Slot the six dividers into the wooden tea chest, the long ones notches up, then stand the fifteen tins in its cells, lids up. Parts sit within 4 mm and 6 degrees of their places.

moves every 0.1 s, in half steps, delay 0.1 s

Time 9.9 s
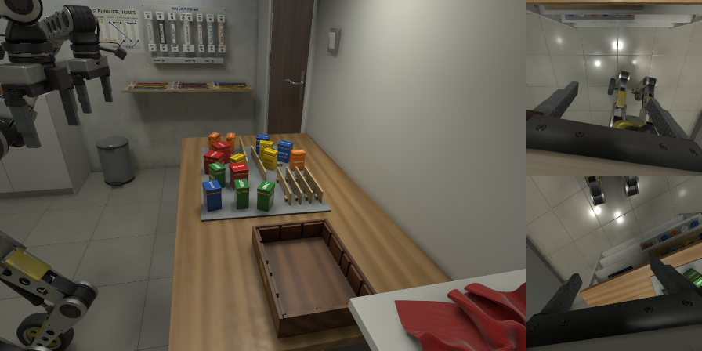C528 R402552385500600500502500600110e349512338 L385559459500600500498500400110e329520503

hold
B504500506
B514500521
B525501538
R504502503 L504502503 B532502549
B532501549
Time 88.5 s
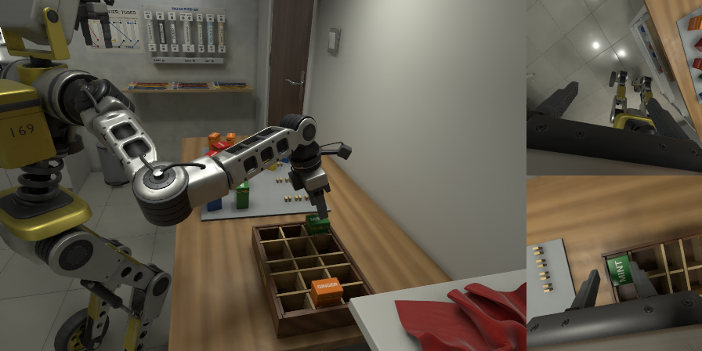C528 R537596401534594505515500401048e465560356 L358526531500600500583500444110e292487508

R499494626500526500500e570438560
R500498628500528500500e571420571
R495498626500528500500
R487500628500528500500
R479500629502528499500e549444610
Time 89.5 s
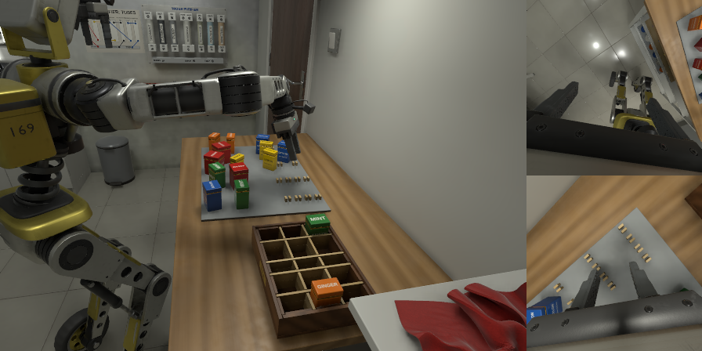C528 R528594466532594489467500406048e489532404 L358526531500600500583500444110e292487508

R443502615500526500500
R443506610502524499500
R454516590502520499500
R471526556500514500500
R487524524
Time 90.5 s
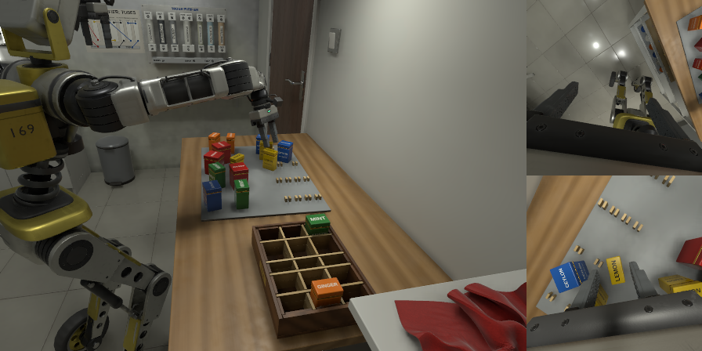C528 R511599498528594480443500418048e482533439 L358526531500600500583500444110e292487508

R502518499
R502530499
R500538500
R497536499500498500500
R498524501
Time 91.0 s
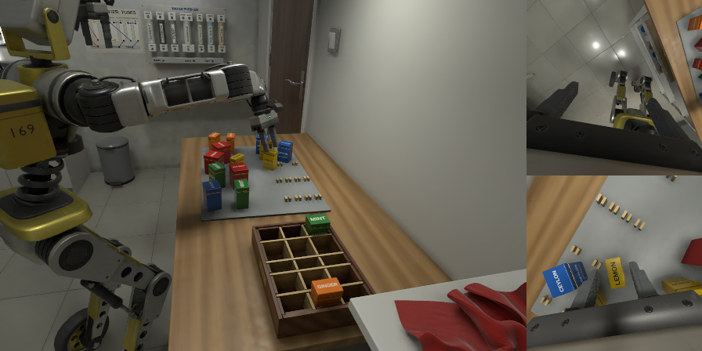C528 R512605498528594481443500418048e483536440 L358526531500600500583500444110e292487508

R500512500
R500506500500500500460
R500502500500500500460
R500500500500500500466
hold
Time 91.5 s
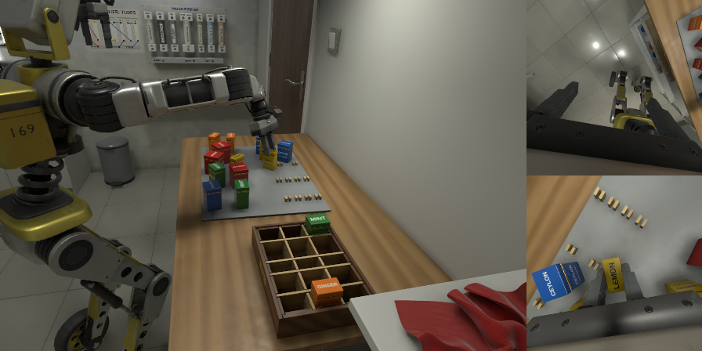C528 R512609498528594481444500417025e483538440 L358526531500600500583500444110e292487508

R500496500
R500480500
R500458500
R500422500e497456493
R502396495
R511392475500496500500
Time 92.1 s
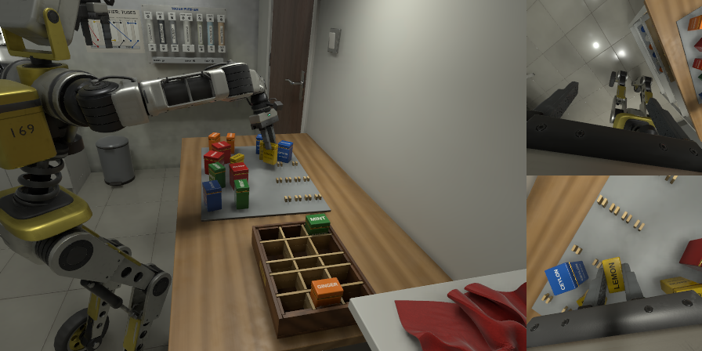C528 R512596498529594481444500417025e482530438 L358526531500600500583500444110e292487508

R524412447498490501500
R540448415500484500500
R549482391500480500500
R551498381498480501500
R551500381498478501500
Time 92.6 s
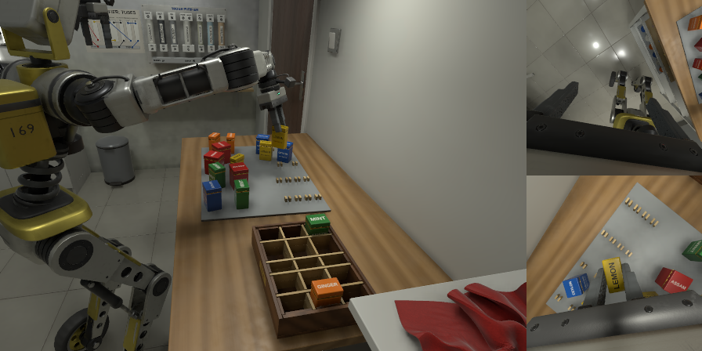C528 R519581481531594485454501411025e487525419 L358526531500600500583500444110e292487508

R549502382500478500500
R546502381500478500500
R543500379498478501500
R538498378498478501500
R533500377500480500500
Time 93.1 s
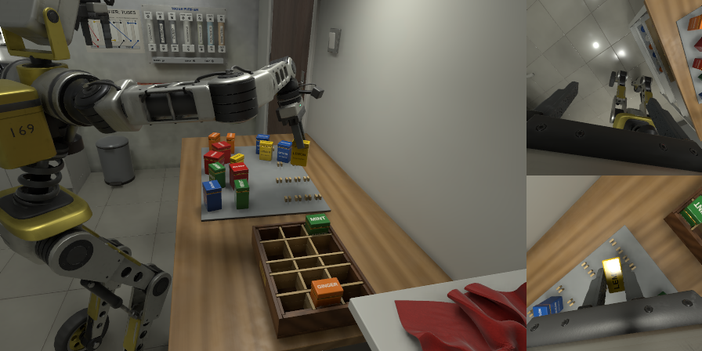C528 R534581445533594492475500403025e484537382 L358526531500600500583500444110e292487508

R528500375500478500500
R523500374499478498500
R519500374499478498500e452566434
R513500372498478501500e450568446
R509500372498478501500
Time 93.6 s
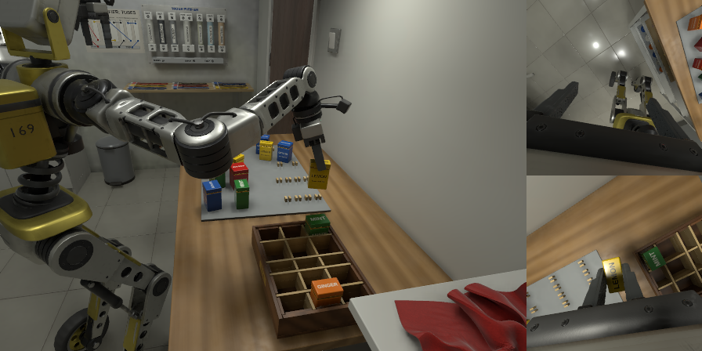C528 R540581411534594499495501400025e472554362 L358526531500600500583500444110e292487508

R506500371497478499500
R504502372497478499500
R504508377498480501500e466530479
R506516389500482500500
R505526425500486500500
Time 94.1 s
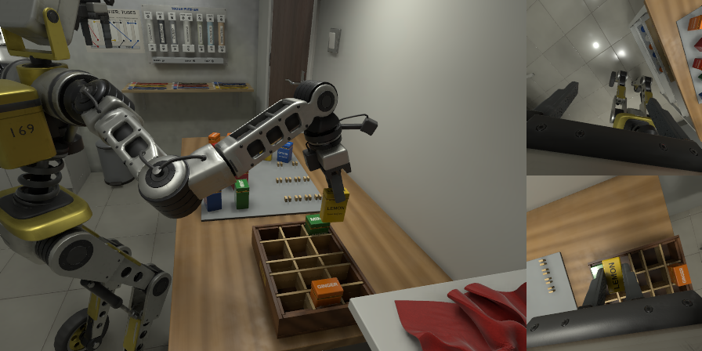C528 R542582377533594506515501401025e461564354 L358526531500600500583500444110e292487508

R502530462
R500518487497498499500
hold
hold
R501516502
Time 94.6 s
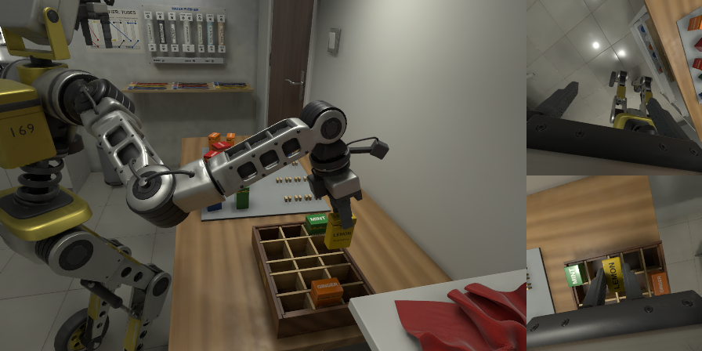C528 R542587369533594506520500402025e459565353 L358526531500600500583500444110e292487508

R501532502
R500548500e488520499
R501556502e487524500
R501560502e486520498
R500558500e486516498
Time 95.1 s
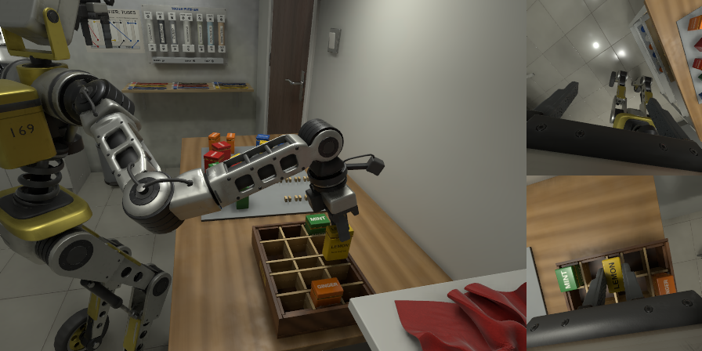C528 R542596369533594506520500402025e457568352 L358526531500600500583500444110e292487508

R499550498e489516501
R500538500
R500520500
R500506500
hold
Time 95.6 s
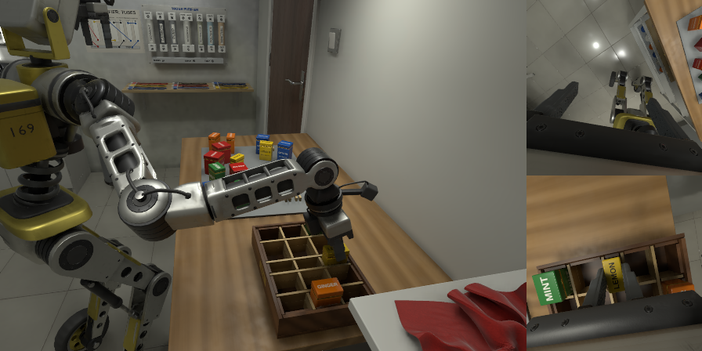C528 R543608369534594507520500402025e455571352 L358526531500600500583500444110e292487508

hold
R500500500500500500511
hold
hold
hold
R500490500500500500509
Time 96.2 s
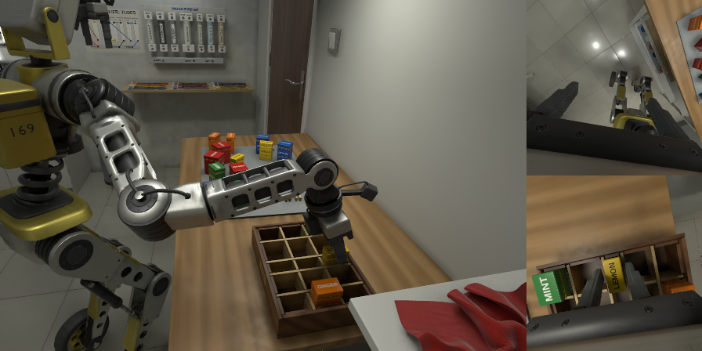C528 R543608369534594507520500402036e455571352 L358526531500600500583500444110e292487508

R500470500
R492448517500496500500
R476432544500492500500e506490499
R462440575500486500500e503500501
R448470602500480500500e498506501
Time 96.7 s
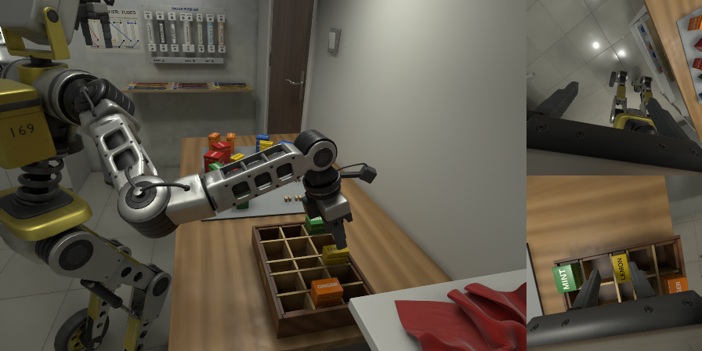C528 R540598373533594508523500403045e455569352 L358526531500600500583500444110e292487508

R440494618501478502500e498504501
R437502624501478502500e504502505
R437502624501476502500e512498507
R437500624503476501500e521492512
R437500624503476501500e532482516
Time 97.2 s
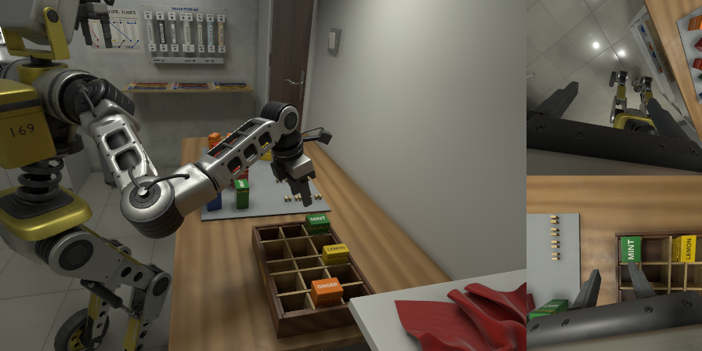C528 R523594407531594514544499410045e458569353 L358526531500600500583500444110e292487508

R437500624500476500500e543470522
R436502623500476500500e551458529
R436500623503476501500e558430535
R436500623501476502500e566410546
R435500625501476502500
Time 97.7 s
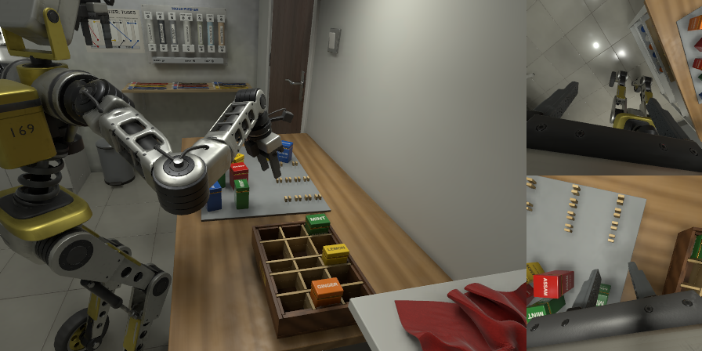C528 R507594436528594520560499420045e468559359 L358526531500600500583500444110e292487508

R435500625503476501500
R435502625503476501500
R436504623501476502500
R439506619501476502500
R449514599503482501500
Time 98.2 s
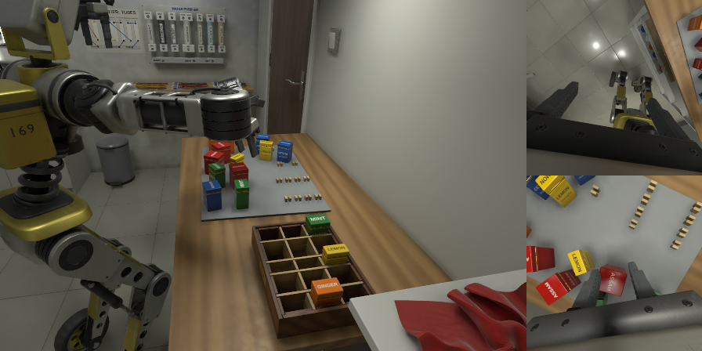C528 R488595473522594526578499437045e487533391 L358526531500600500583500444110e292487508

R468526564503488501500
R486524531
R496512511
hold
hold
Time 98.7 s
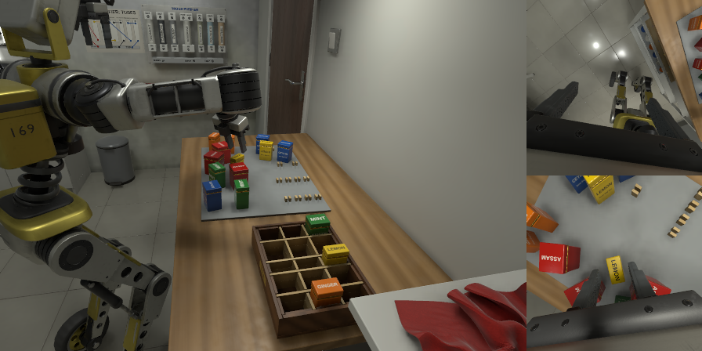C528 R482599484519594528582500443045e488532400 L358526531500600500583500444110e292487508

R501508502
R501518502
R500532500
R502538499499498498500
R500534500
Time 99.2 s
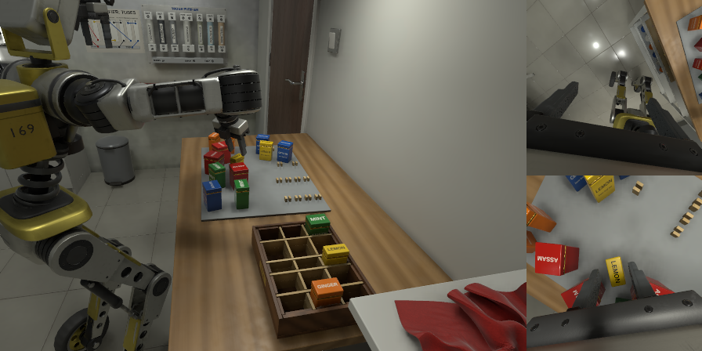C528 R482603484519594528582500443045e488533401 L358526531500600500583500444110e292487508

R500524500
R500512500
R500506500501500502460
R500502500500500500460
R500500500500500500460
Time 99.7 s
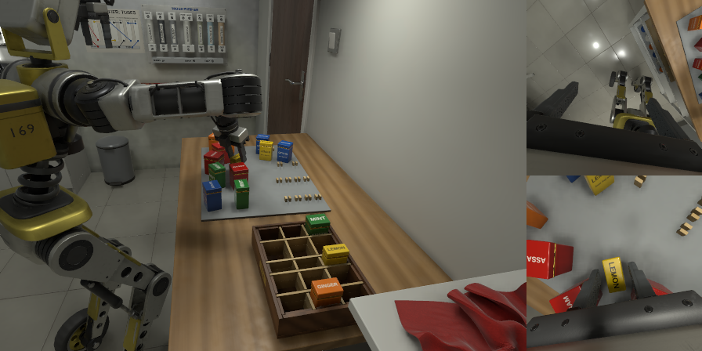C528 R482609484519594528583500444028e489535403 L358526531500600500583500444110e292487508

R500500500500500500490
R500496500500500500490
R500480500500500500490
R500456500
R500420500e494472483
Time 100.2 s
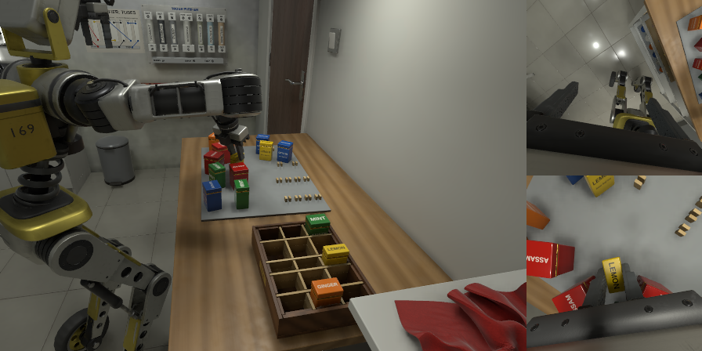C528 R482604484519594528583500444025e489534401 L358526531500600500583500444110e292487508

R502392495500502500500
R511394471500506500500
R523414441500512500500
R536452408500518500500
R547484383498522501500
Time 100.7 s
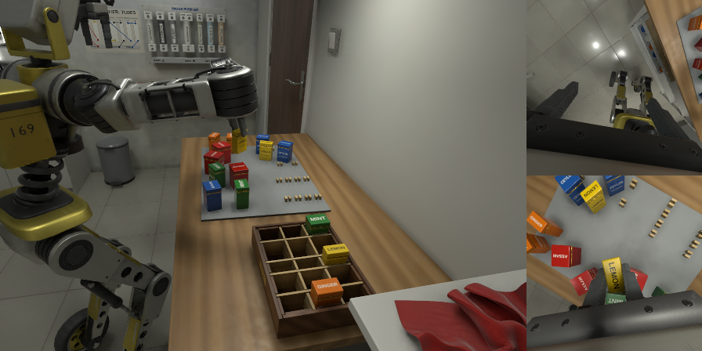C528 R485581476521594528579500439025e486530392 L358526531500600500583500444110e292487508

R551500373498522501500
R549502373499524498500
R549502373499524498500
R551502373498524501500e437584430
R550502371498524501500e435580446
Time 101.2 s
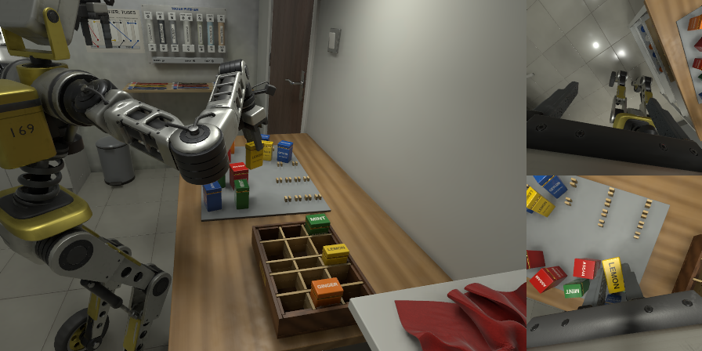C528 R500580439527594522563501422025e471555361 L358526531500600500583500444110e292487508

R548504372498526501500e436556453
R548504372497526499500e435520451
R550502371497524499500e435500451
R552500370497524499500e444496460
R552500370497526499500
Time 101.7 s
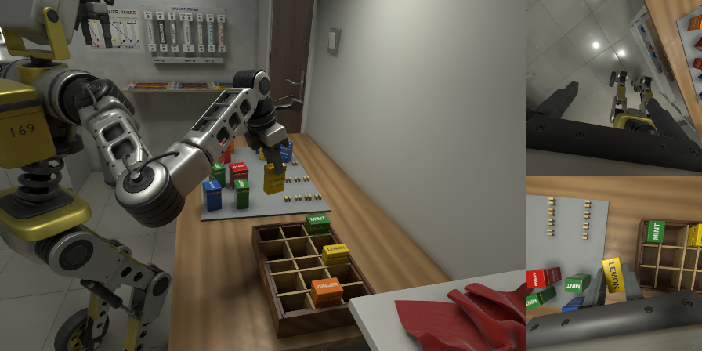C528 R512581408530594516546501411025e457562350 L358526531500600500583500444110e292487508

R550500371499526498500
R549502373499524498500e475506489
R548508376497522499500e483502492
R543516385498522501500e489500494
R531526419497516499500e489504496
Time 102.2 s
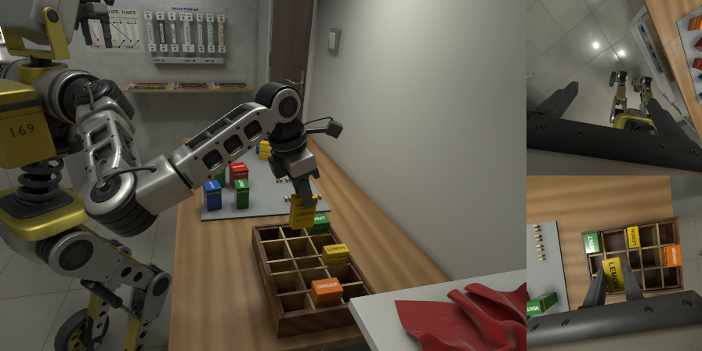C528 R525582374533594509526501403025e448563345 L358526531500600500583500444110e292487508

R516532459499508498500
R506522484
R502508495
hold
hold
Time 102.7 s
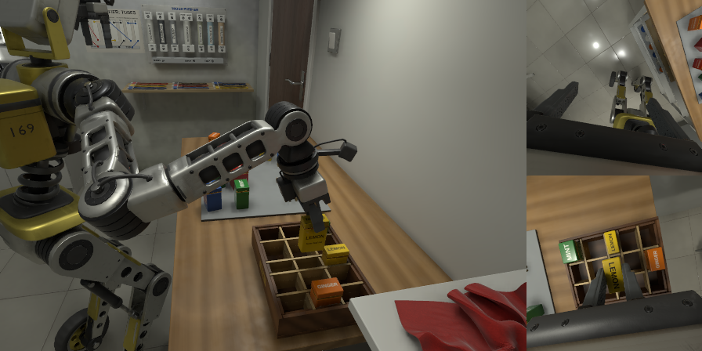C528 R528587366534594507521500402025e446564344 L358526531500600500583500444110e292487508

R501502502
R501508502
R501520502
R500530500
R500544500
R500554500e489518501
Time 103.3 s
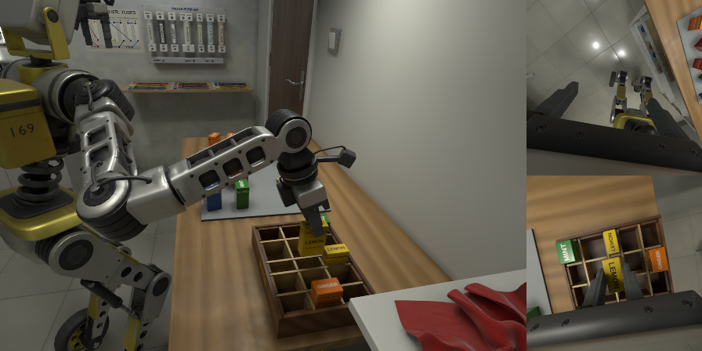C528 R528591366533594507521500402025e445565344 L358526531500600500583500444110e292487508

R500558500e487522501
R500556500e487518501
R500548500e492512502
R500536500e494510501
R500520500
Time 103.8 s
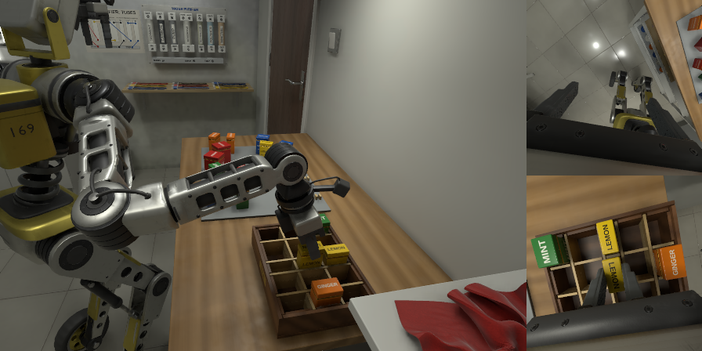C528 R528606366534594507521500402025e442569344 L358526531500600500583500444110e292487508

hold
hold
hold
R500500500500502500511
hold
hold
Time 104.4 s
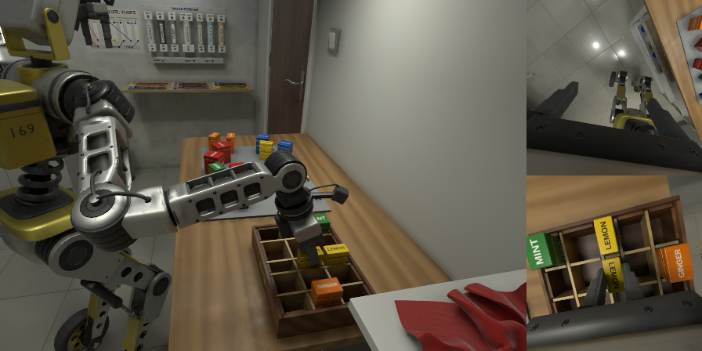C528 R528608366534594507520500402036e441570344 L358526531500600500583500444110e292487508

hold
R499490498500498500515
R499470498
R494448516500498500500
R488432545500494500500e517486503
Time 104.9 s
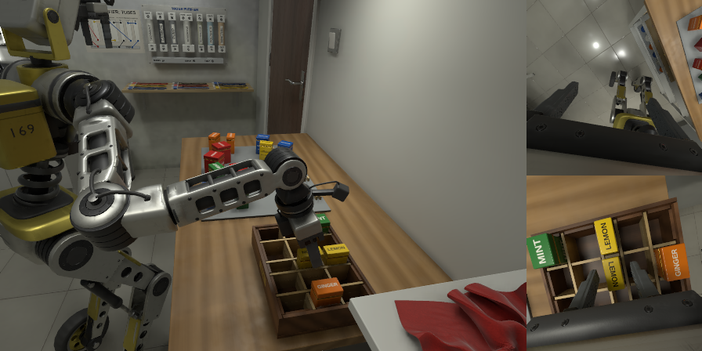C528 R528604366534594507520500402051e442568344 L358526531500600500583500444110e292487508

R480442580498486501500e523490507
R472470610500482500500e524494509
R466494626500480500500e527494510
R466500631500478500500e535490514
R466502631501476502500e544484519
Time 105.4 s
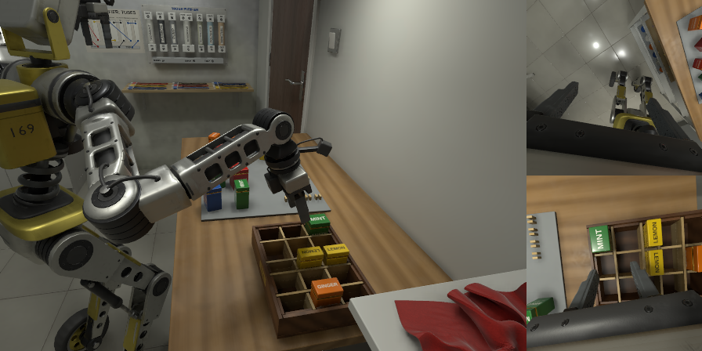C528 R522594389533594511532500405051e447566345 L358526531500600500583500444110e292487508

R464500631501476502500e554478526
R462500631500478500500e558474530
R462500631502478499500e564466538
R459500630503478501500e569458547
R455500627501478502500
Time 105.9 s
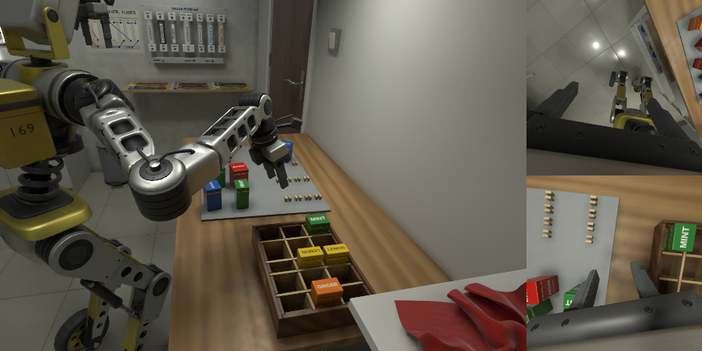C528 R512594424530594517552499414051e462559353 L358526531500600500583500444110e292487508

R455498627500478500500
R451500627502476499500
R448500626503476501500
R446500625501478502500
R443500624501478502500
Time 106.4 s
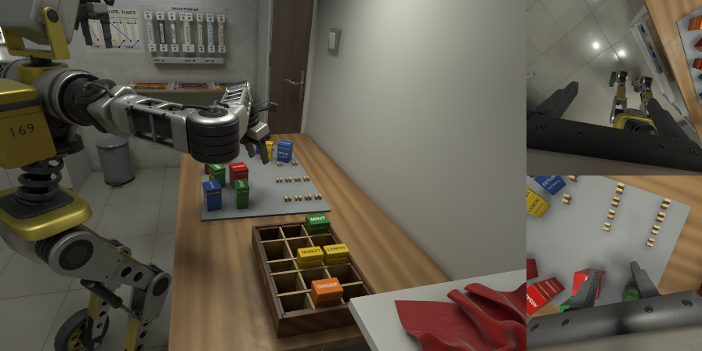C528 R497594462524594523570499429051e484539380 L358526531500600500583500444110e292487508

R440500623502478499500e532444620
R440498621502478499500e519450626
R437496620502478499500e507460625
R432498620503478501500e497472625
R432500618503476501500e487482623
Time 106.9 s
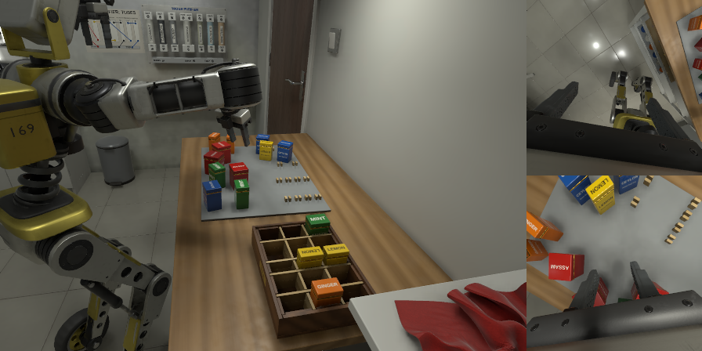C528 R480595494520594528583499444051e488528414 L358526531500600500583500444110e292487508

R432498618503476501500e478490618
R432498618503478501500e466492617
R433500617502478499500e458502614
R434504615502478499500e453512608
R446514592501482502500
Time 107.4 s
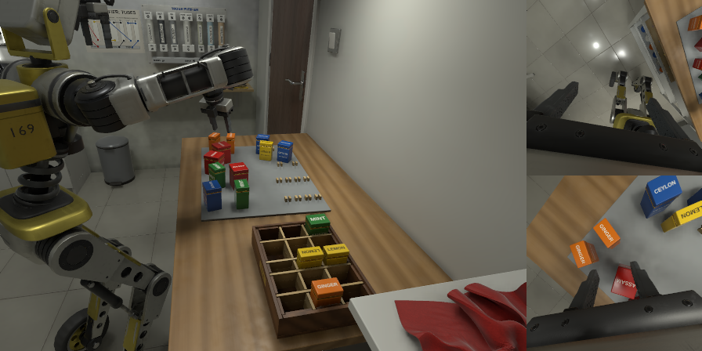C528 R461595525513594531593499463051e478527445 L358526531500600500583500444110e292487508

R467524557503488501500
R487522528
R499510512
hold
R503500501500500500500
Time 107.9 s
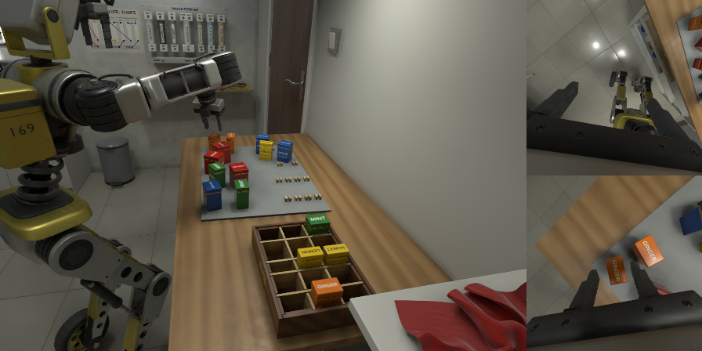C528 R454599536510594533595500470051e474530453 L358526531500600500583500444110e292487508

hold
hold
R500508500
R500518500
R502530499500498500500
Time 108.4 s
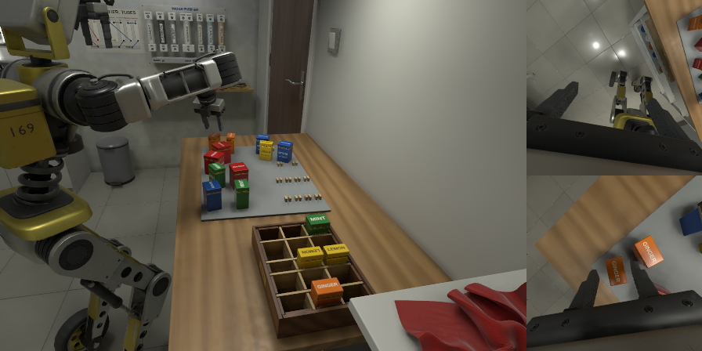C528 R454600536510594533595500470051e474531453 L358526531500600500583500444110e291487508

R502538499
R502534499
R500524500
R498512501
R498506501500500500460
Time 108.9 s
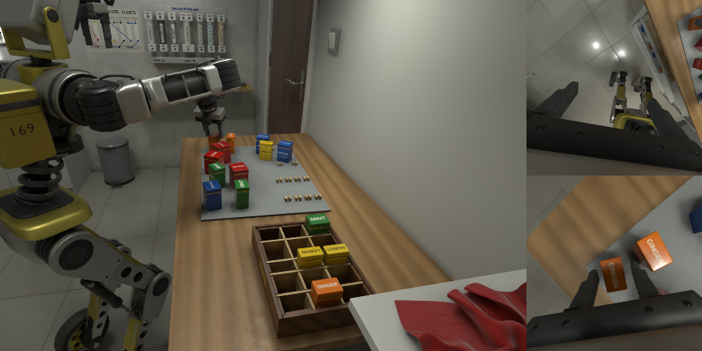C528 R455608536510594533596500471051e474535454 L358526531500600500583500444110e291487508

R500502500500500500460
R500500500500500500466
hold
R500498500
R500482500
R500456500
